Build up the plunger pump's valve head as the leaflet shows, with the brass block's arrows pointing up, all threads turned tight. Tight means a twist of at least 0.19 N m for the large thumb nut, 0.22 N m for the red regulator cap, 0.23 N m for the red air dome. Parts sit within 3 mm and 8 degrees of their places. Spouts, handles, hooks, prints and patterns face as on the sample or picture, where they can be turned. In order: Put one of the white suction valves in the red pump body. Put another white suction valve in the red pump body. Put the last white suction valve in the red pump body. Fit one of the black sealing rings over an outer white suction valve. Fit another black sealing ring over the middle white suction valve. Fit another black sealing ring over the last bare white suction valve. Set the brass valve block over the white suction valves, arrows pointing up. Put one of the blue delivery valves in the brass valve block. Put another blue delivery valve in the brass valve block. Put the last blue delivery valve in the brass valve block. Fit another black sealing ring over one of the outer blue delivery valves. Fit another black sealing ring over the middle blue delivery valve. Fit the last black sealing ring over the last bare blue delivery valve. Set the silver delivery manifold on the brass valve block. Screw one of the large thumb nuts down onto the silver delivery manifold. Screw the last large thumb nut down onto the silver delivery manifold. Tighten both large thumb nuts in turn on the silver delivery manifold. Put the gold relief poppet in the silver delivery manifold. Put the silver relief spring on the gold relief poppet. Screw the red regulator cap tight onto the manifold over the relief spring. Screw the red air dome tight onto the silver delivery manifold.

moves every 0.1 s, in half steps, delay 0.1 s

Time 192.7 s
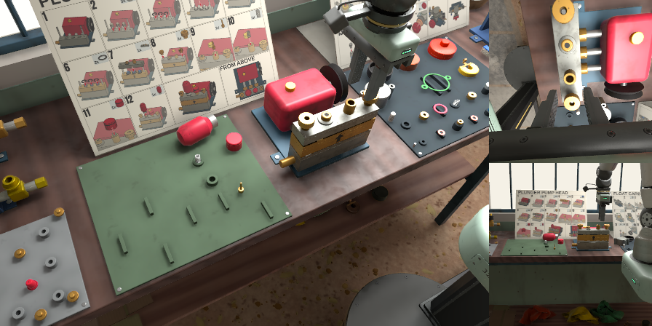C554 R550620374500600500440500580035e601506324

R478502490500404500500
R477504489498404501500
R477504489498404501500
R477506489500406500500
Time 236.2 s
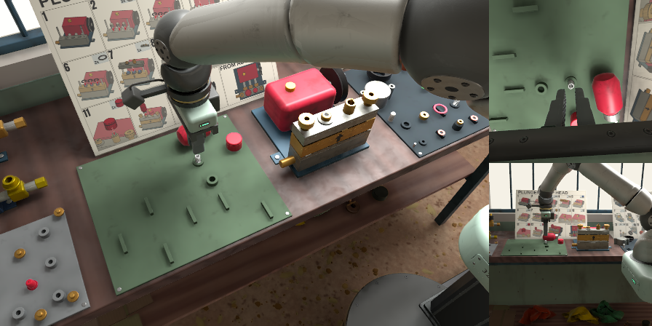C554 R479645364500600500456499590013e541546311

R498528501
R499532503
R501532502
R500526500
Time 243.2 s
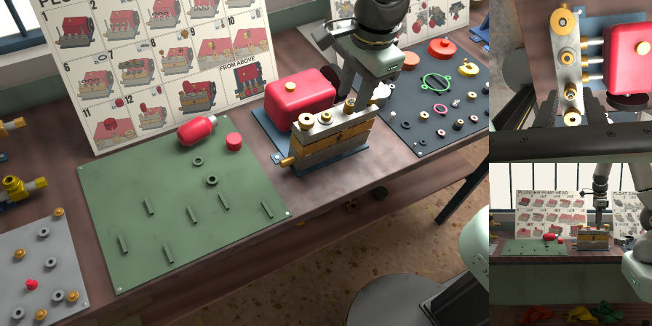C554 R548626374500600500456500590040e584510313

R500496500
R500488500
R494480501500494500500
R476474500500476500500
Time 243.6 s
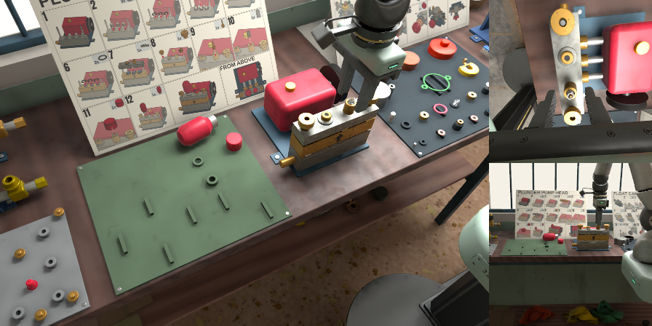C554 R548624374500600500456500590040e586509313

R458480500500456500500
R445496501500442500500
R444508502500432500500
R446514503500428500500
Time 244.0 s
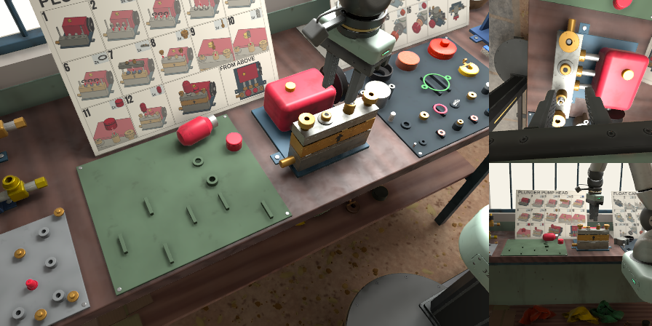C554 R538621374500600500426500568040e582511315

R450516501498428501500
R452518500498428501500
R454518501500428500500
R456518500500428500500
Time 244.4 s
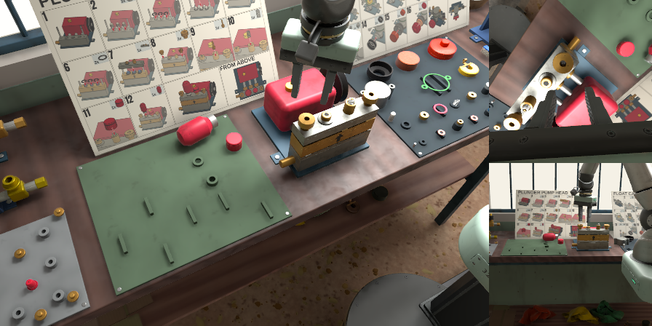C554 R527625374500600500402500518040e575515319

R456518500500428500500
R457518502501428502500
R458518500501428502500
R458520500500428500500
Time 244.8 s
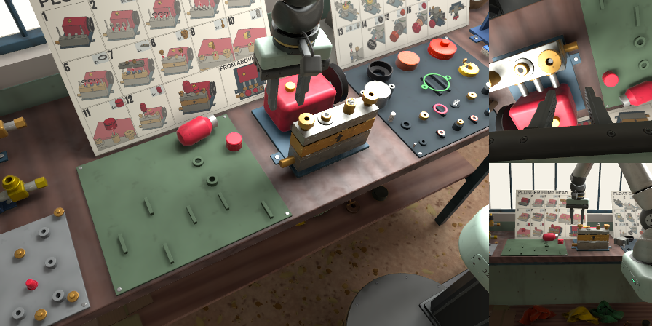C554 R517629374500600500407500463040e570519323

R457522502500428500500
R455524503500428500500
R454524501500430500500
R453530499500430500500
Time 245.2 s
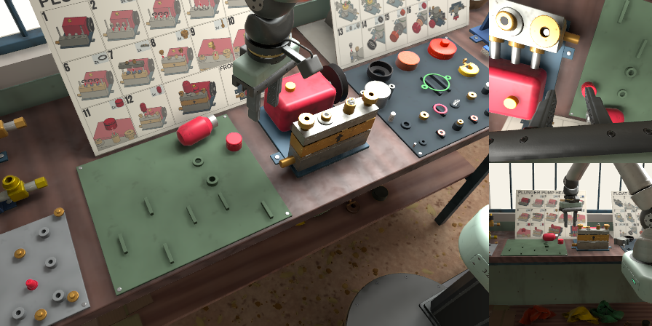C554 R507634375501600500441501419040e564524328

R456532500501434502500
R461534501499444503500
R472534502500458500500
R485530500500474500500
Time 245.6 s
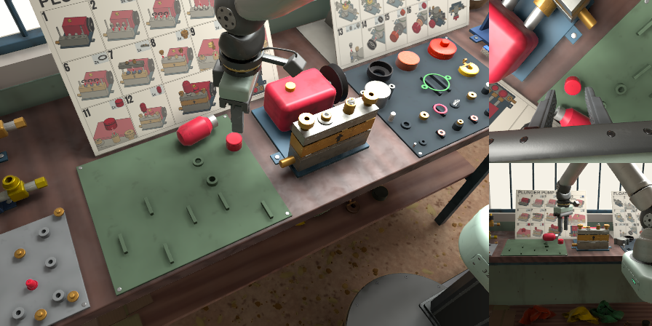C554 R498641375500600500484500401040e558530334

R493520499500488500500
R498508501500496500500
hold
hold
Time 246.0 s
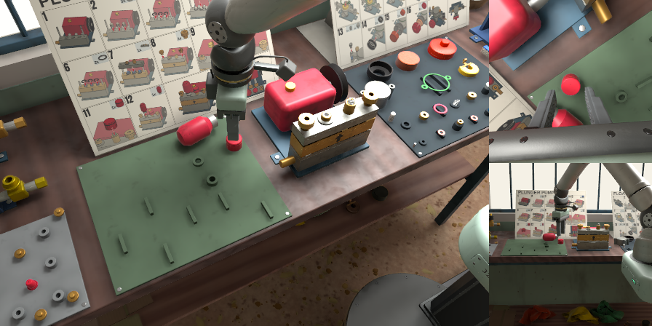C554 R497645375500600500493500400040e557532335

hold
R500514500
R500528500
R499536498
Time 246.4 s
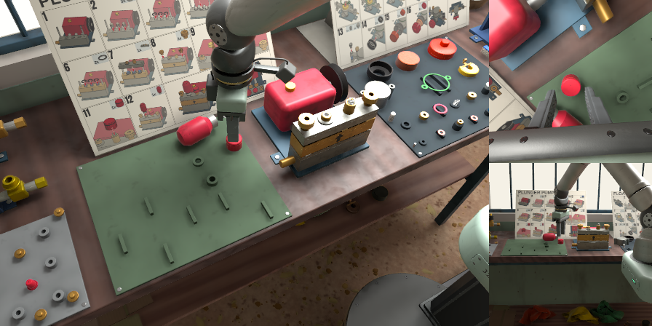C554 R497648375500600500493500400040e556533335

R499534498501500502500
R500528500
R500518500
R500508500
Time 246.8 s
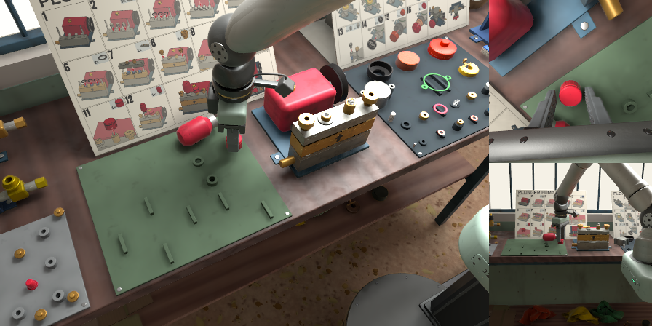C554 R497654375500600500493500400040e553536336

hold
hold
hold
R500500500500500500484
hold
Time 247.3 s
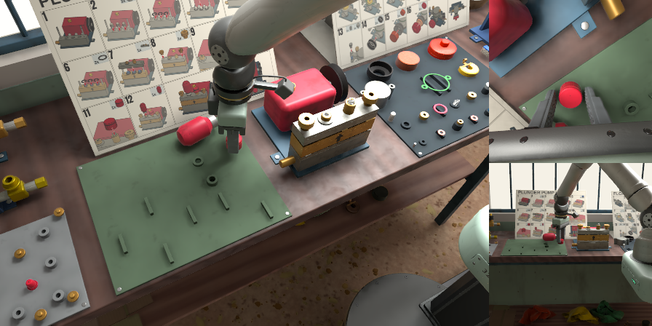C554 R497654375500600500493500400034e553536336

hold
hold
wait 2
R500486500500500500490
R502470499500498500500
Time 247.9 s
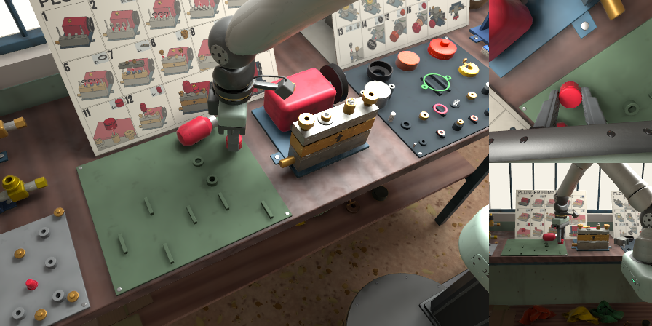C554 R497653375500600500493500400031e554535336

R513454500500482500500
R527444501500460500500
R539442499500446500500
R546448499499438498500
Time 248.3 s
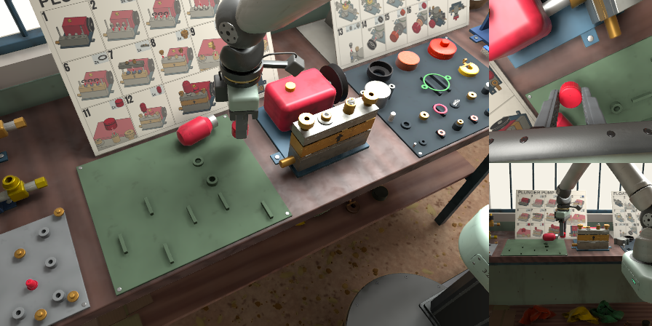C554 R502642375499600501520501402030e563527336

R547456498499434498500
R546460499499432498500
R546464499500432500500
R544466500500432500500
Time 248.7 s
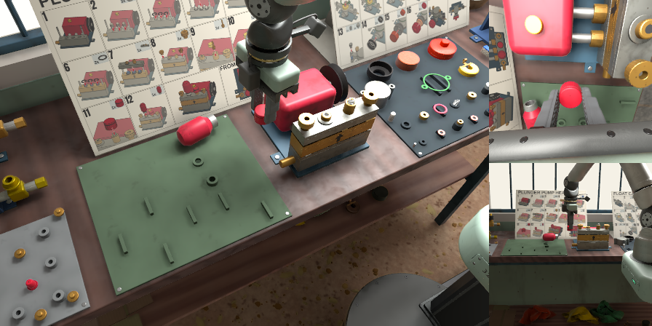C554 R512633374500600500566500425030e575519337

R544466500499432498500
R543468498499434498500
R544470500500434500500
R544470500500432500500
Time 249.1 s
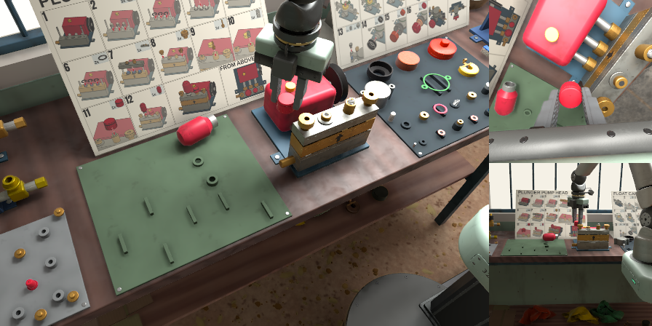C554 R522625374500600500595500468030e585514336

R544470500500432500500
R546470499500434500500
R550472499499434498500
R553474500499432498500
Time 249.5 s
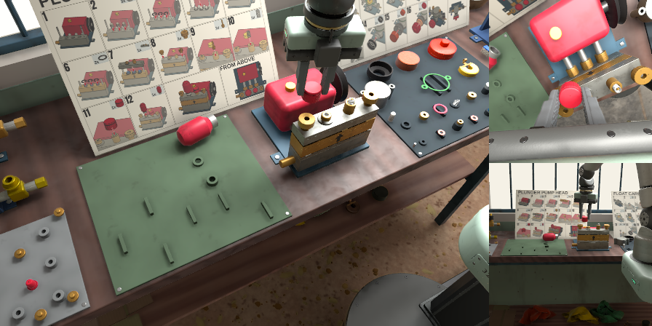C554 R533619374500600500598500519030e596509333

R557480500500434500500
R559488499500436500500
R552508498500444500500
R537526498499456498500
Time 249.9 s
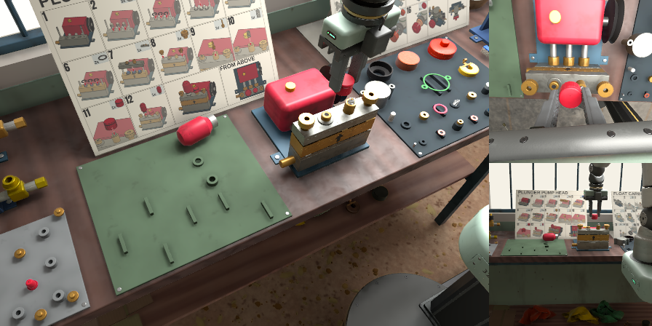C554 R545617374500600500578500563030e604506328

R520530500499472498500e509502520
R509524500500484500500e510504526
R503514503e506502517
hold
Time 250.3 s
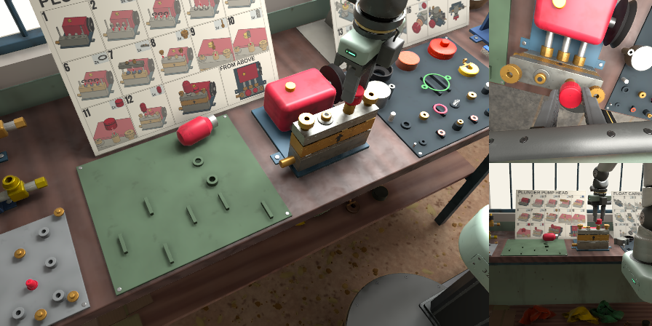C554 R548622374500600500568500573030e605507332

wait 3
R500502500
R500506500
R500508500
R499508498
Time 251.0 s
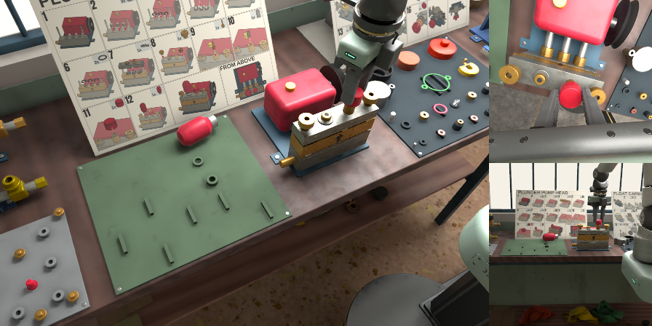C554 R548623374500600500568500573030e605507333

R499508498
R500508500
hold
hold
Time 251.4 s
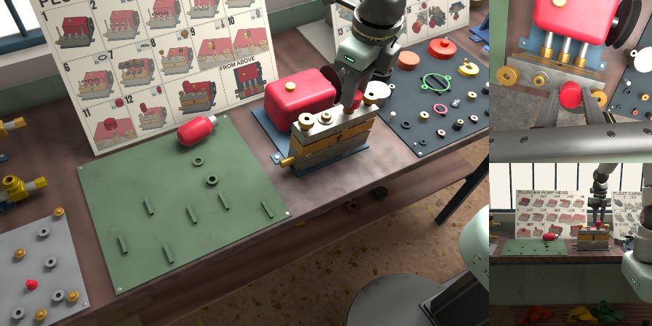C554 R548624374500600500568500573030e605507333

R500504500500528500500
R500504500500560500500
R500502500500582500500
R500502500500598500500
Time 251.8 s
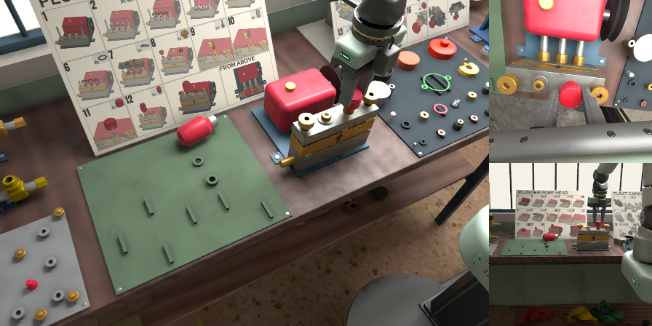C554 R548624374500600500587500550030e604507332

R500502500500604500500
R500502500500604500500
R500502500500604500500
R500502500500604500500
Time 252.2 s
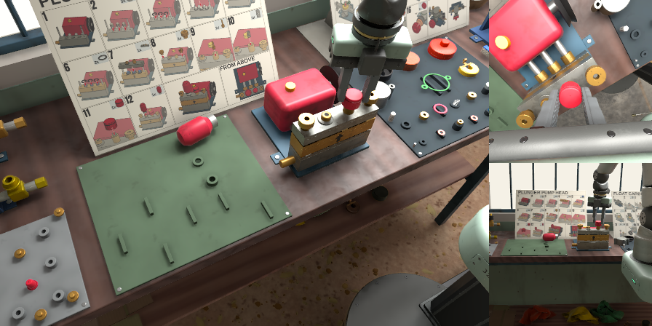C554 R548624374500600500597500474030e602507331

R500502500500604500500
R500502500500604500500
R500502500502606499500
R500502500502606499500
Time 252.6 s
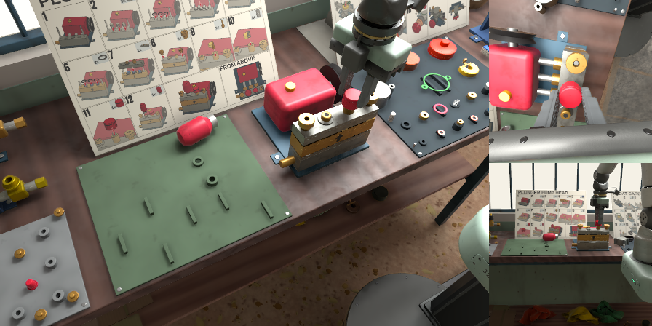C554 R548624374500600499549500413030e601507329

R498502501500604500500
R498502501500604500500
R498502501502604499500
R500502500502604499500e499500498
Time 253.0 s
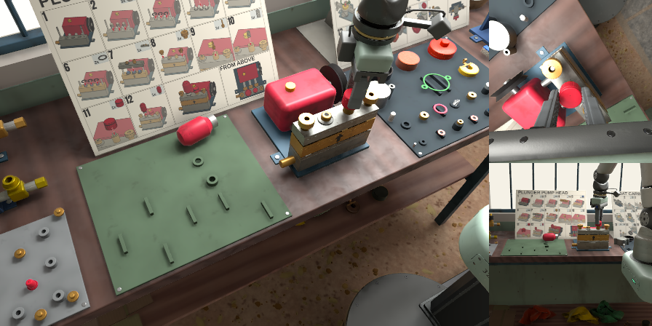C554 R548624374500600499471499404030e600507328

R498502501502604499500
R498502501502604499500
R498502501502604499500
R498502501502604499500
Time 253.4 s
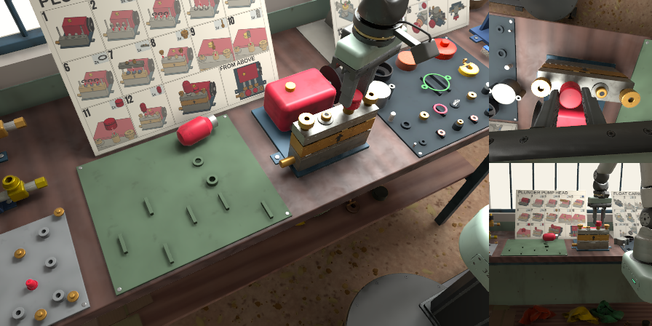C554 R548624374499600499412499453030e599507327

R498502501502606499500
R500502500501604497500
R500502500499604498500
R500502500499604498500
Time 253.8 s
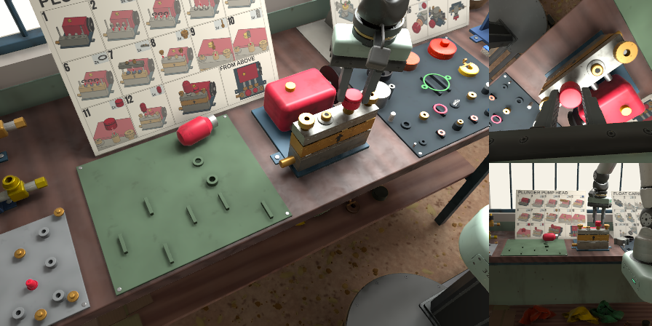C554 R548624374499600500405499531030e598507326

R500502500499604498500
R500502500500604500500
R500502500500604500500
R500502500499604498500e496502500
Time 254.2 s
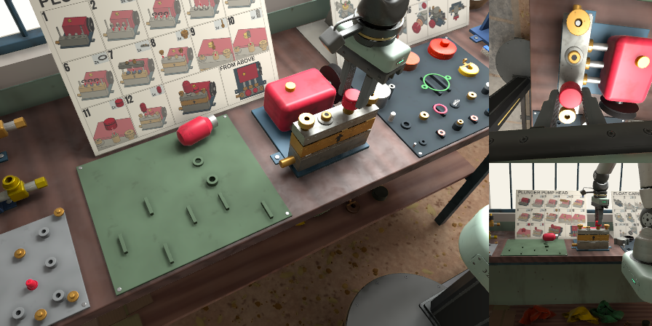C554 R548624374499600500448500585030e597507324

R500502500500604500500
R500502500500600500500
R500502500500582500500
R500502500500560500500
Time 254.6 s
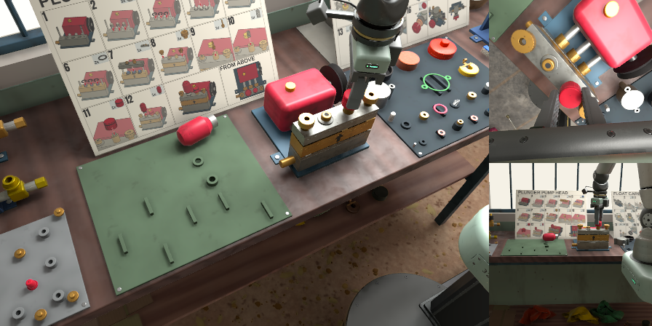C554 R548624374500600500531500595030e596507323

R500502500500534500500
R500502500500512500500
hold
hold
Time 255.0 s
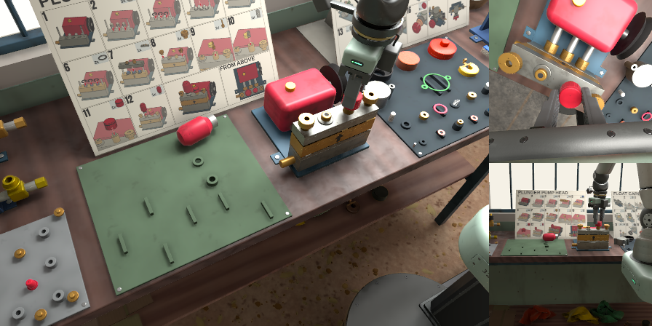C554 R548624374500600500551500586030e595507323

R500502500500470500510
R500502500500438500500
R500500500500416500500
R500500500500404500500
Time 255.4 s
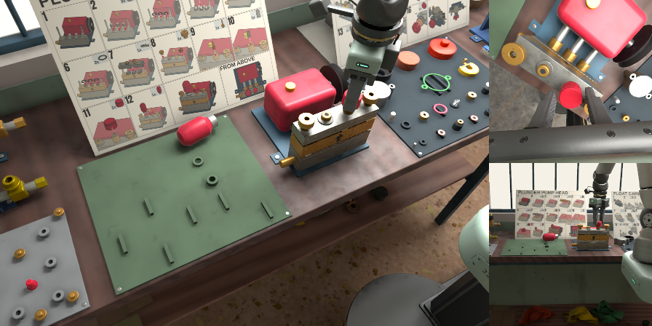C554 R548625374500600500522500597040e596507324

R500500500500398500500
R498500501500396500500
R500500500500396500500
R500500500500398500500
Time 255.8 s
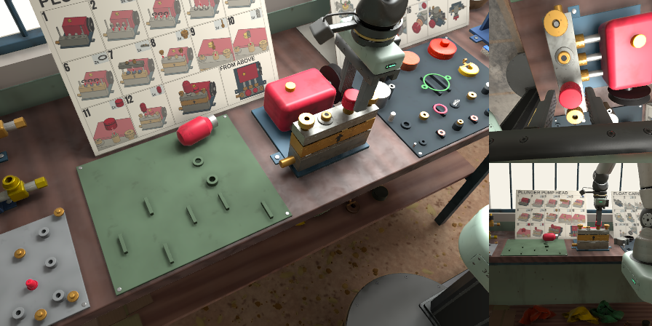C554 R548624374500600500447500585040e597507325

R500500500500398500500
R500500500500396500500
R500500500500396500500
R500500500500398500500
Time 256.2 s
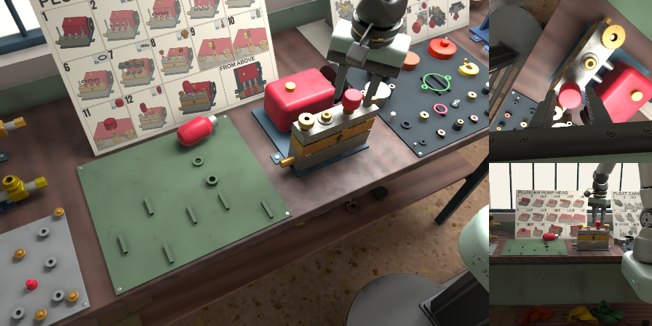C554 R548625374500600500405500531040e598507326

R500500500500398500500e510498511
R500500500500396500500
R500500500500396500500
R500500500500398500500
